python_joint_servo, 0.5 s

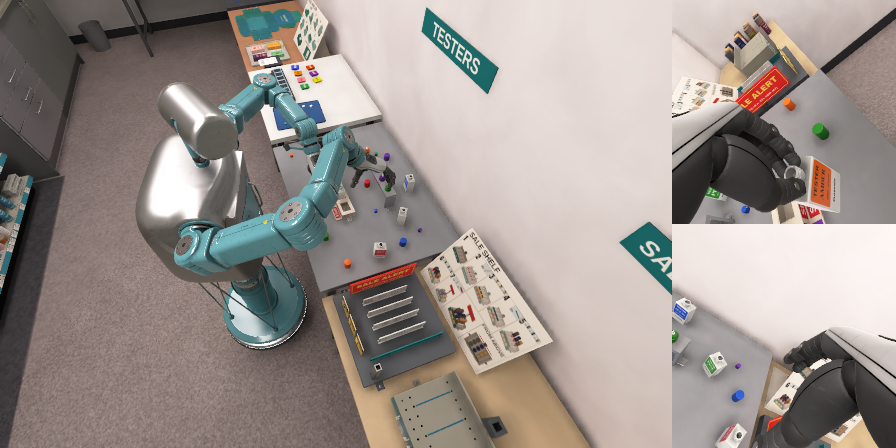R joints 122 10 -101 86 80 -77 78, 540 6 353, 0 0 -100, 100 0 0, 96, tips 15 -12 123, 21 106 124, 4 106 125. L joints 83 69 -88 131 86 -49 -8, 362 176 172, -1 0 -100, -36 93 0, 10, tips 15 -34 124, 24 -59 125, 7 -58 125. Torso joints 341. Base. Camera 380 -660 1114, 3 56 -83, 100 -9 -2
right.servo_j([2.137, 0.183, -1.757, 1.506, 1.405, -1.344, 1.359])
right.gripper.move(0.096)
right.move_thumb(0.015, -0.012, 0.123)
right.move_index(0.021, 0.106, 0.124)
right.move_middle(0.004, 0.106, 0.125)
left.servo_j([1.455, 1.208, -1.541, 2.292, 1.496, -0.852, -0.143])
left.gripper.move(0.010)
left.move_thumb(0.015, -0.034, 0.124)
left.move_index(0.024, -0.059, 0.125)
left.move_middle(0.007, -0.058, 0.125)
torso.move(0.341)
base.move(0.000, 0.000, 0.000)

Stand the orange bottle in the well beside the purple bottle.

left.servo_j([1.443, 1.353, -1.483, 2.076, 1.576, -0.836, -0.166])
left.gripper.move(0.000)
left.move_thumb(0.017, -0.047, 0.120)
left.move_index(0.022, -0.053, 0.123)
left.move_middle(0.006, -0.050, 0.121)
